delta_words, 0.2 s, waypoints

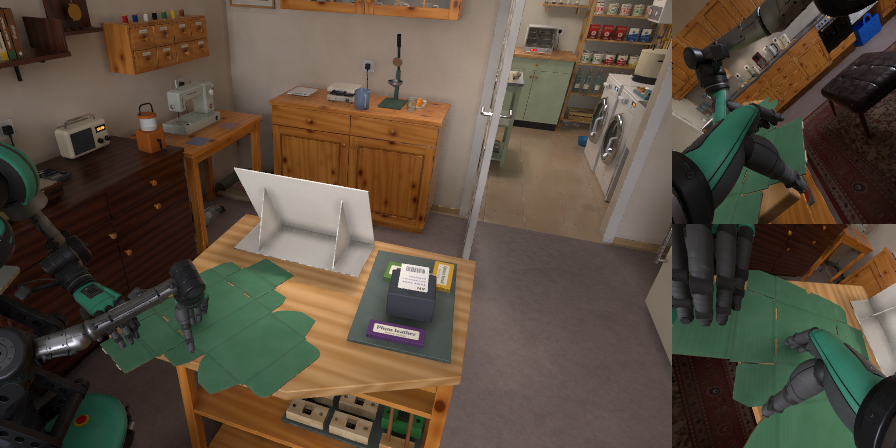R -323 764 793, 6 99 -15, -36 16 92, 96, tips 15 -12 123, 21 106 124, 4 106 125, -13 107 122, -28 104 102. L -494 759 764, 30 93 -20, -79 37 49, 96, tips 15 12 123, 21 -104 125, 4 -106 125, -13 -107 122, -27 -101 104. Base. Camera 791, 2 49 87, 100 -3 0

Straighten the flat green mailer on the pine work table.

R down 1 tipaway 0t501500500i500500500m501502500r500500500 L right 6 down 1 near 7 tipaway 1 ccw 1 tipleft 1t500501500i500499500m500500500r500501500l500497498 B500500500
